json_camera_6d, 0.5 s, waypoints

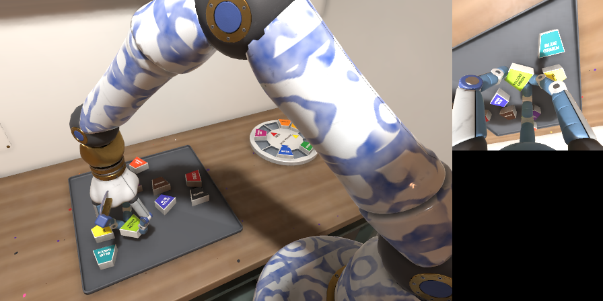R -217 151 643, -2 77 64, -91 -28 31, 28, tips 0 -44 148, 9 5 148, -10 5 149. Base. Camera 1385, 3 -78 -63
{"arm": {"position": [-0.217, 0.151, 0.643], "rotation": [-0.420, 0.571, -0.706, -0.907, -0.280, 0.313], "gripper": 0.028, "thumb": [0.000, -0.044, 0.148], "index": [0.009, 0.005, 0.148], "middle": [-0.010, 0.005, 0.149]}, "base": [0.000, 0.000, 0.000]}

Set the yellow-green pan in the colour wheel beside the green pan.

{"arm": {"position": [-0.131, 0.106, 0.684], "rotation": [-0.797, 0.365, -0.481, -0.603, -0.512, 0.612], "gripper": 0.013, "thumb": [0.000, -0.033, 0.146], "index": [0.005, -0.003, 0.145], "middle": [-0.006, -0.003, 0.146]}, "base": [0.000, 0.000, 0.000]}
